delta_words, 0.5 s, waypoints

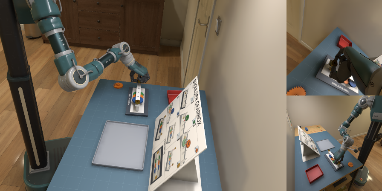R 29 739 1194, -1 100 1, 100 1 -1, 9, tips 17 30 106, 18 63 108, 6 45 63, -10 43 56, -22 42 51. Base. Camera 801, 4 57 82, 100 -7 0

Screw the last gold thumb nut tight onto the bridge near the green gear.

R left 3 away 3 tipnear 1 cw 50 close 9t501507497i501491496m500500500r500499500l500500500 B500500500
